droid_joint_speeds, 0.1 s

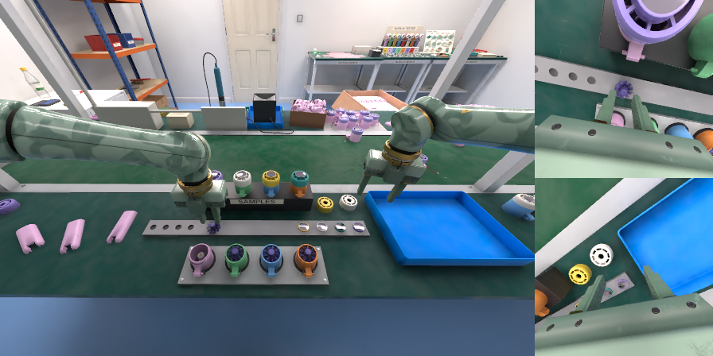R joints 128 49 -119 95 -104 92 -147, 568 -298 94, -1 0 -100, -34 -94 0, 66. L joints 127 33 -121 109 123 -79 91, 512 153 58, -1 0 -100, 0 -100 0, 28. Torso joints 169. Base. Head 0 42. Camera 231 0 456, 74 0 -67, 0 -100 0

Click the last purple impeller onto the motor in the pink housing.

[0.00, 0.00, 0.00, 0.01, 0.00, 0.00, 0.00, 0.40, -0.13, -0.02, -0.03, -0.02, -0.16, 0.09, 0.01, 0.74, 0.000, 0.000, 0.000, 0.00, 0.00, 0.00]
